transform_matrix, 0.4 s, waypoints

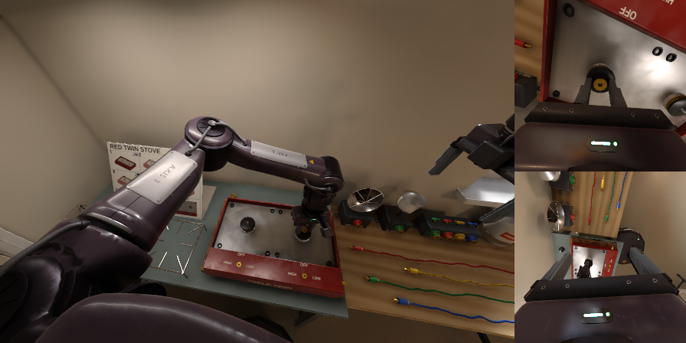R 489 -273 417, 0 0 -100, -90 -44 0, 110. L 477 -19 102, 0 0 -100, -47 88 0, 32. Base. Camera 133 28 694, 66 26 -70, 36 -93 0
right matrix: 0.436 -0.900 -0.002 0.489 -0.900 -0.436 0.004 -0.273 -0.005 0.000 -1.000 0.417; gripper: 0.110
left matrix: -0.883 -0.469 0.000 0.477 -0.469 0.883 -0.002 -0.019 0.002 -0.002 -1.000 0.102; gripper: 0.032
base: 0.000 0.000 0.000

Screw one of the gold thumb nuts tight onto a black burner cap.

right matrix: 0.436 -0.900 -0.003 0.489 -0.900 -0.436 0.004 -0.273 -0.004 0.001 -1.000 0.416
left matrix: -0.172 -0.985 -0.001 0.476 -0.985 0.172 -0.001 -0.020 0.001 0.000 -1.000 0.101
